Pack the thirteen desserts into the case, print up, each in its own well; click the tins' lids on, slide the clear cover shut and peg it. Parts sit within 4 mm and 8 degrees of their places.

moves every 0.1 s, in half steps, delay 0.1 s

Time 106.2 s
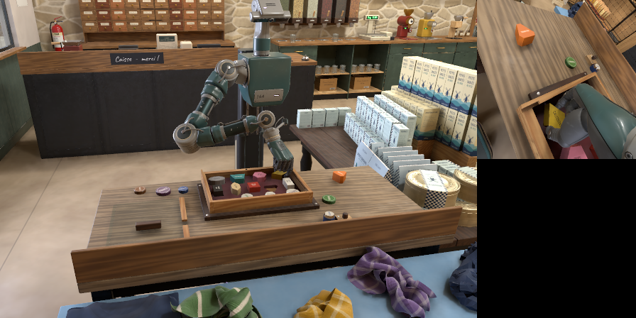C524 R544665589492599510570513430020t515523624i515571625m507545562r490543556l478542551e450635601

R503502501t500499500i500501500
Rt500499500i500502500
Rt500498500i500502500
R501498502t501497500i500503500
R501484502
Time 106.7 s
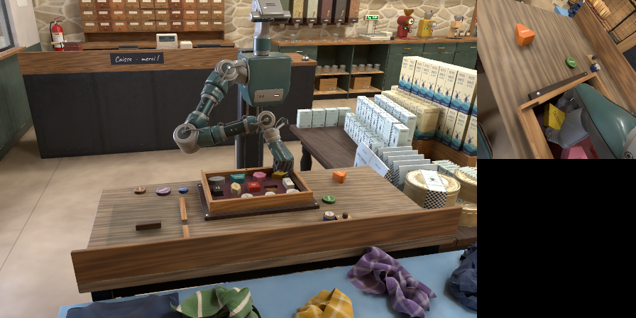C524 R545666588492599510570513430025t514519624i515574625m507545562r490543556l478542551e451635601

R502464503t500498500i500501500m500499503r500499502l500499501
R504436502m500499506r500497503l501498505e513476471
R511420503t500498500i500503500r500498506l500499504
R540428504497494499500t500492500i500508500m500500506r500499504l501498504
R572450508496488498500t500492500i500509500m500500506r500500503l500499504
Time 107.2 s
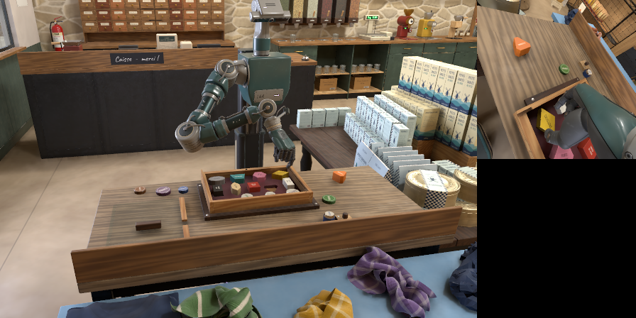C524 R546652589492599510570513430029t515516624i515577625m507544568r490540560l478540555e454631596

R594476509495488496500r500500502l501499504
R601492510495488496500m500500503r500500502l500501503
R602500511495486496500r500500502l501500502
R602500511494486494500r500500502l500500501
R602500511496486493500m500500501r500500502
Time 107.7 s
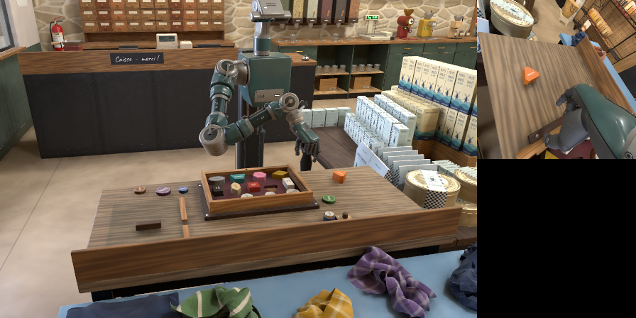C524 R571648590494600505579508439040t515509624i515585625m507544574r490540564l479539559e478632588

R604500510496488493500
R604500510493488492500r500500501e579490500
R601504510493488492500e573488501
R587520509496488493500
R565542508497490495500
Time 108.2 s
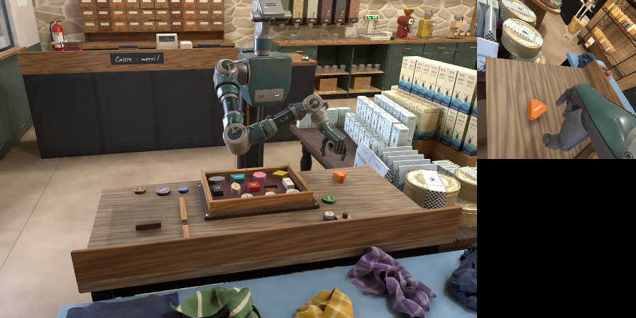C524 R598648592499600500585501448040t515509624i515585625m507544574r490540566l479539559e499630588

R535548505498494497500
R511542503
R499526503
hold
hold
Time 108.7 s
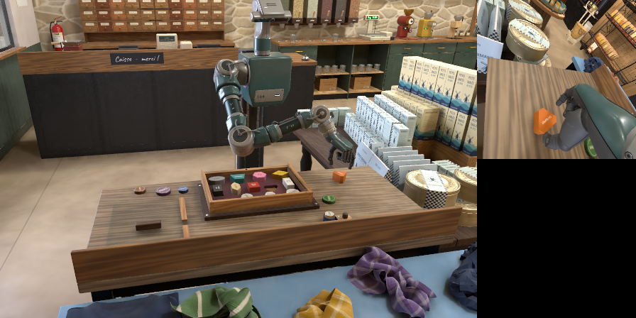C524 R604658593501600499587499451040t515509624i515585625m507544574r490540566l479539559e504633591

hold
hold
R499518503499500498500
R498536504t500503500i500497500
R498546504499498498500t500509500i500491500
R499540503t500512500i500488500
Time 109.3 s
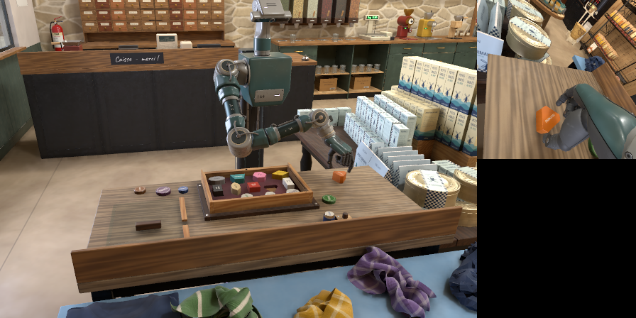C524 R604663593502600499587498451038t515510624i515583625m507544574r490540566l479539559e502635592

R499526503t500506500i500493500
R500510500t501505499i501494499m500500499
Rt501514498i502485498m500500497r500500498l501501498
Rt502524495i503477494r500500497
Rt502524495i503477494m500500497l501500497
